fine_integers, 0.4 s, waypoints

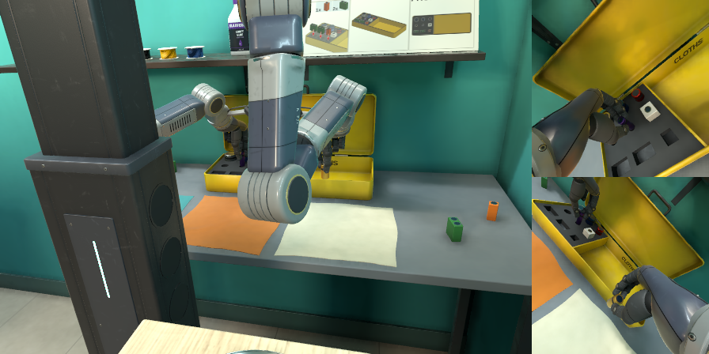R 365 -251 114, 6 2 -100, 94 33 7, 13, tips 15 31 124, 24 59 126, 6 59 125, -10 43 56, -22 42 51. L 486 18 91, 11 -1 -99, -99 7 -11, 8, tips 15 -35 125, 24 -58 126, 7 -57 125, -10 -43 56, -22 -41 51. Base. Camera -551 -370 480, 88 27 -39, 26 -96 -6
36545,-25131,11408,18004,25287,852,1293,1508,3119,12403,2415,5877,12564,630,5948,12478,-994,4324,5594,-2186,4162,5096,48571,1756,9099,-20944,22443,-1285,751,1502,-3495,12461,2431,-5837,12552,659,-5655,12501,-1007,-4295,5617,-2167,-4138,5084,0,0,0

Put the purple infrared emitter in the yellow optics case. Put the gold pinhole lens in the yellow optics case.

36539,-25121,11423,18002,25286,852,37,1707,4709,11905,2219,4967,12258,605,5353,12207,-1005,4350,5580,-2149,4154,5119,48639,1778,8553,-20949,22442,-1285,0,1684,-4661,12067,2257,-5099,12290,636,-5256,12327,-1043,-4250,5601,-2093,-4054,5134,5,6,1
